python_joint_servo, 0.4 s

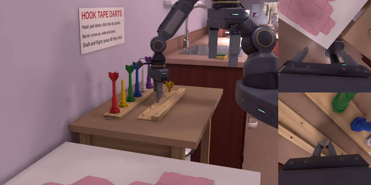R joints 4 39 -20 102 -11 35 -25, 448 -338 881, 0 1 -100, 25 -97 -1, 21. L joints -14 12 -13 93 -18 76 5, 431 270 1139, 0 0 -100, 0 -100 0, 110. Torso joints 570. Camera 781 1034 1266, -17 -95 -26, -98 18 0
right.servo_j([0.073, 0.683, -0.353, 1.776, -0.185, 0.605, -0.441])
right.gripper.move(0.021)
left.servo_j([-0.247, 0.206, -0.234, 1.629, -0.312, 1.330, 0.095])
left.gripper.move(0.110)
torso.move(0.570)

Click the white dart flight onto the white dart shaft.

right.servo_j([0.046, 0.622, -0.360, 1.779, -0.192, 0.666, -0.435])
right.gripper.move(0.000)
left.servo_j([-0.247, 0.205, -0.234, 1.630, -0.312, 1.330, 0.095])
